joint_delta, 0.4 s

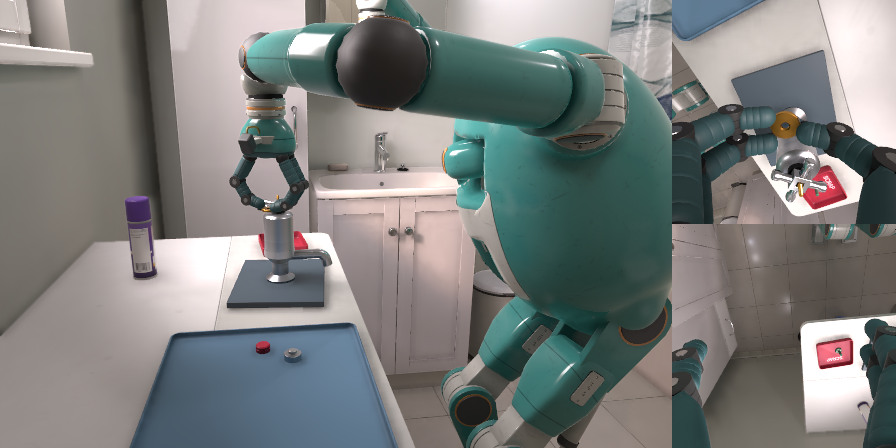R joints -58 105 122 124 -53 111 142, 275 -343 329, 0 0 -100, 0 100 0, 126, tips 0 -75 146, 12 74 147, -12 74 147. L joints 113 55 -73 100 -82 92 45, 504 101 162, 0 0 -100, 91 -41 0, 14, tips 0 18 130, 12 -14 131, -12 -12 131. Torso joints 401. Base. Camera 469 931 374, -8 -96 -28, -100 9 0

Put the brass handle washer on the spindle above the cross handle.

L541409504456513518598486t500496498i500505498m500502498
